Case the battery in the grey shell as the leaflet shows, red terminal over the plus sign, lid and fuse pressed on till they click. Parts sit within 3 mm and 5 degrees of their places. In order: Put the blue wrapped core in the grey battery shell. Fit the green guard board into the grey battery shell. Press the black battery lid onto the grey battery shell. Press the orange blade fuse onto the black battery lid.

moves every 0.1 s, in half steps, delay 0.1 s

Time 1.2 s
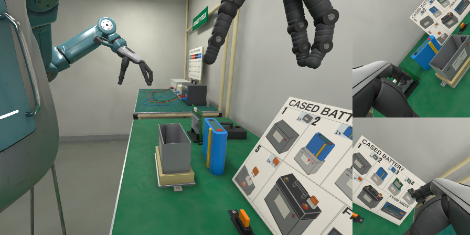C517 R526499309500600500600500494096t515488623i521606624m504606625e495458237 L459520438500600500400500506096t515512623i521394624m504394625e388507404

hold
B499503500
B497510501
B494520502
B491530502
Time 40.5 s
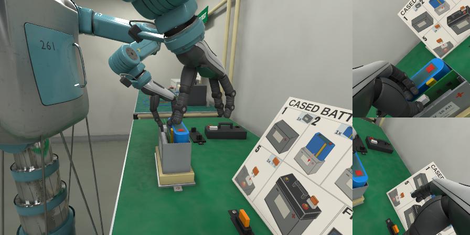C517 R514526338500600500583500555096t515488623i521606624m504606625e449470268 L492547393506600504403507477015t516468624i522438625m504438625e474476454

Lm500501500
Lt499501500
hold
L500498500i499500499
L500490500m500499500
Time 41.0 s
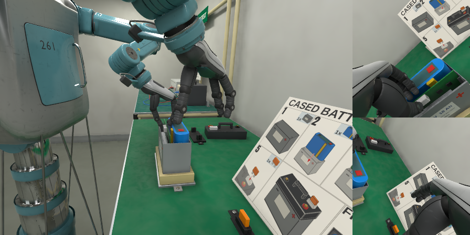C517 R514526338500600500583500555096t515488623i521606624m504606625e449470268 L492547393506600504403507477015t515469624i522438626m504438625e474476454

L500478500
L500466500i500499500
L500456500
L500440500e504460505
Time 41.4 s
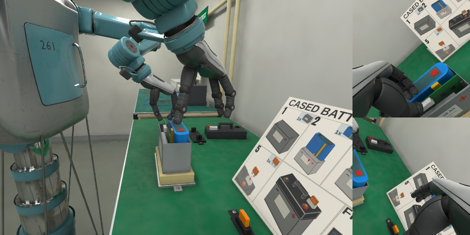C517 R514526338500600500583500555096t515488623i521606624m504606625e449470268 L492541393506600504403507477016t515469624i521438625m504437625e474474454

L502426499e504452505
L500434500e502460506
L500452500
L500476500
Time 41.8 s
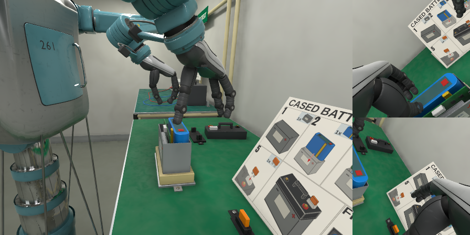C517 R514526338500600500583500555096t515488623i521606624m504606625e449470268 L492528393506600504403507477016t515469624i521438625m504437625e475465456

L500492500
hold
hold
B500500499
B503503491
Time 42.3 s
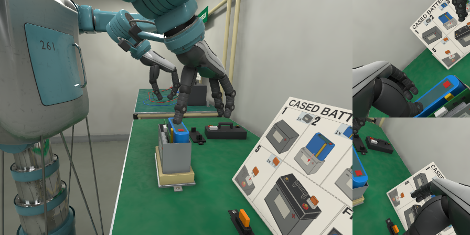C517 R514526338500600500583500555096t515488623i521606624m504606625e449470268 L493525393506600504403507477016t515469624i521438625m504437625e475464456

B508508475
B514513458
B519517446
B521520438
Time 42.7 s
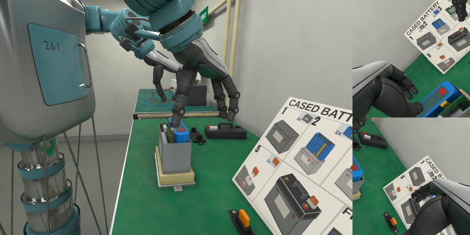C517 R514525331500600500588500547096t515488623i521606624m504606625e444470267 L497525387506600503401507486016t515469624i521438625m504437625e483464453

B522520435
B521519438
B518517446
B514513459
